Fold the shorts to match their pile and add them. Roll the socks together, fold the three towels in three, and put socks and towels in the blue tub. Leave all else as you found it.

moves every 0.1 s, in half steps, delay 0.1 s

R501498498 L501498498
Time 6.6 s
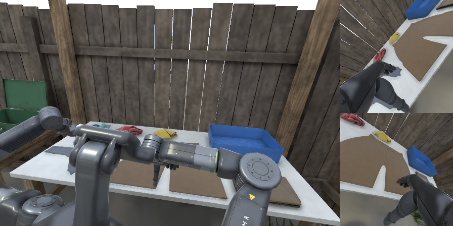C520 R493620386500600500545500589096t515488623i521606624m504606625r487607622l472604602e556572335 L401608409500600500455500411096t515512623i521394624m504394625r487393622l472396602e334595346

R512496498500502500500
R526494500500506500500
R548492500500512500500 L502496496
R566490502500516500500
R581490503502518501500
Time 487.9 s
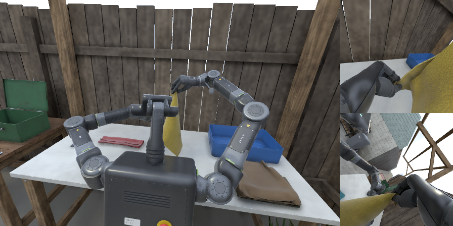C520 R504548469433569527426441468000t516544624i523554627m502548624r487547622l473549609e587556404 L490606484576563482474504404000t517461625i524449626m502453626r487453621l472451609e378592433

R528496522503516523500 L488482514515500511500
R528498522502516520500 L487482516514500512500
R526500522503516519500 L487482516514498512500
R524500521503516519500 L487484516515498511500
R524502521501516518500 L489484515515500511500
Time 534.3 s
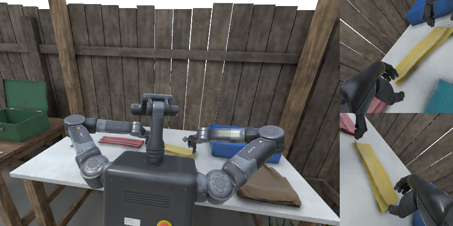C520 R537643472503598518475484595044t515517625i521576626m504576625r488577621l473579609e607580399 L468642480502598517452516414044t515483624i521424625m504424625r488423622l473422610e378589432

R499496497
hold
hold
hold
R496498505496502500500t500498500i500503500m500503500r500503500l500502500 L507498509497502501500t500503500i500497500m500497500r500497500l500496500
R494498510491504501500t500495500i500505500m500505500r500505500l500504500 L515498521492504503500t500505500i500495500m500495500r500495500l500494500e524488516
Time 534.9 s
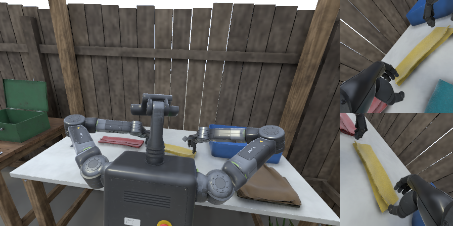C520 R536642472503598518475484595044t515517625i521576626m504576625r488577621l473579609e607579400 L468642480502598517452516414044t515483624i521424625m504424625r488423622l473422610e378589432

R490498518488508502500l500504500 L524498536490506504500e538482524
R488498523487510501500t500497500l500503500 L528500542487508505500
R487498527485512500500 L533496546484510506500
R488500530482512501500 L532498548484510506500
R489500532480512500500 L529498549484510506500
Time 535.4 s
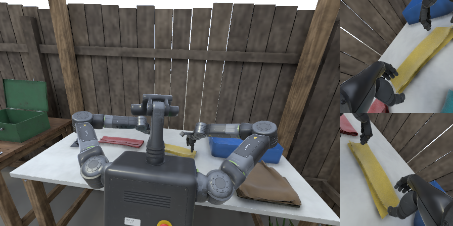C520 R534643478503600505483495598054t515512625i521581626m504581625r488582621l472584609e599576408 L475643490498600506445504416053t515487624i521419625m504419625r488418622l472416610e390585439

R491500533480512500500 L526502546484508506500
R491500533482512501500e463490532 L523500544482510506500
R495502533484512502500 L521502543484510506500
R496510535488508502500 L517510542490506504500
R498522536494504500500 L514520538495502502500
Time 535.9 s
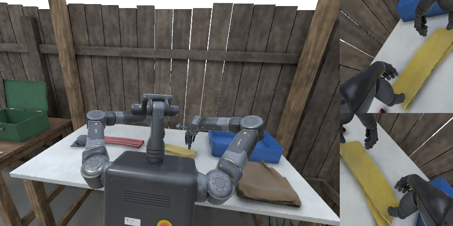C520 R532644486501599489493511599054t515512625i521581626m504581625r488582621l472584609e591575416 L481644501492599491439488422053t515487624i521419625m504419625r488418622l472416610e403588446

R498532530498502499500 L509532530e529516514
R499536519 L505538519
R501534509 L501534509
R501526503 L499526502
R500518500 L500516500
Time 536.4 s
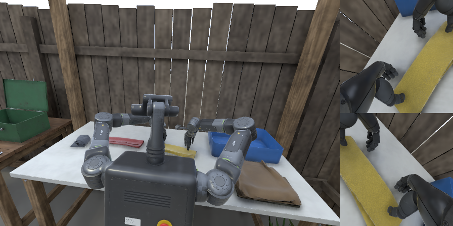C520 R532652492501599487494513599054t515512625i521581626m504581625r488582621l472584609e588580420 L482652507492599490439487422053t515487624i521419625m504419625r488418622l472416610e407592449

R499512497 L501514498
R501510498 L501510498
R501508498 L499508497
L499504497
R499502497
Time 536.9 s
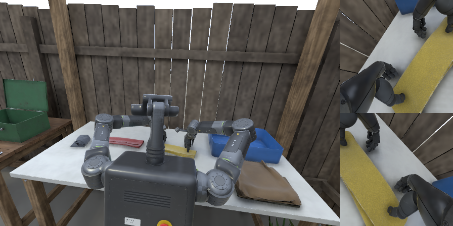C520 R532655492501599487494513599054t515512625i521581625m504581625r488582621l472584609e588581421 L483655507492599490439487422054t515488624i521419625m504419625r488418622l472416610e407593449

hold
hold
R500502496t500506500i500495500m500495500r500495500l500494500 L497502497t500494500i500505500m500505500r500505500l500503500
R500502494 L496502494
R501502492m500495500r500495500l500495500 L494502493t500494500m500505500r500505500l500503500
R501502492t500505500i500495500m500495500r500495500l500495500 L494502493t500495500i500505500m500505500r500505500l500503500
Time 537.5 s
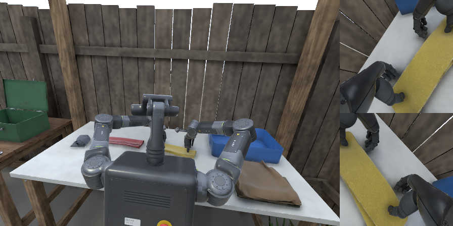C520 R532655491501599487494513599046t515515625i521577625m504576625r488577621l472578609e588581421 L482655507492599490439487422046t515484624i521423625m504424625r488423622l472419610e406593449

R501502492i500495500m500495500r500495500l500495500 L496502494i500504500m500505500r500505500
R501502492t500505500i500495500m500495500r500495500l500495500 L496502494t500496500i500504500m500504500r500505500l500503500
R501502492t500505500i500495500m500495500r500495500l500495500 L494502493t500496500i500504500m500504500r500505500l500503500
R502500490t500505500i500495500m500495500r500495500l500495500 L494502493t500496500i500504500m500504500r500505500l500503500
R502500490t500505500i500495500m500495500r500495500l500495500 L494502493t500496500i500504500m500504500r500505500l500503500
